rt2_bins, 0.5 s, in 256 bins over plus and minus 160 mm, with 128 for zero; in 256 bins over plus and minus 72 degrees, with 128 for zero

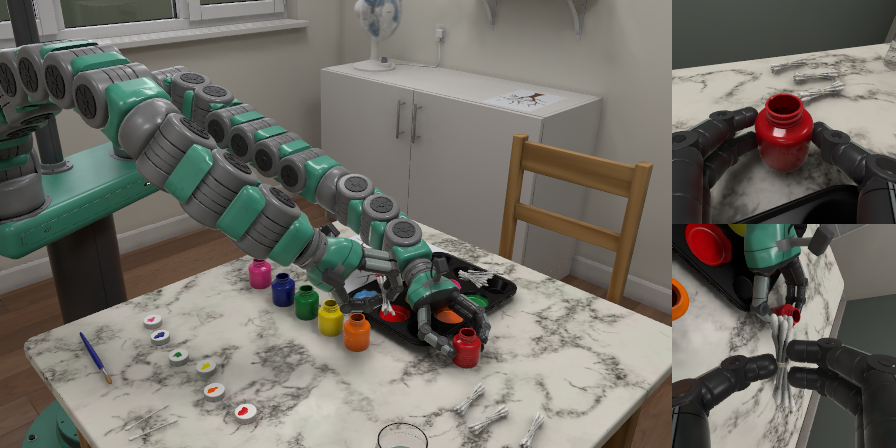R 929 -198 881, 59 51 -62, 62 20 76, 6, tips 0 -13 130, 12 9 131, -12 10 131. L 1033 -114 771, 73 -61 -32, -65 -76 -5, 40, tips 0 29 146, 12 -29 146, -12 -28 146. Camera 1228 -961 1389, -41 80 -43, 89 46 0

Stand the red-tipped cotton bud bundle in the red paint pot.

0 147 140 129 167 142 107 255 128 128 128 128 128 128 128 128 128 128 128 128 128 128 128 204 128 128 128 128 128 128 128 127 129
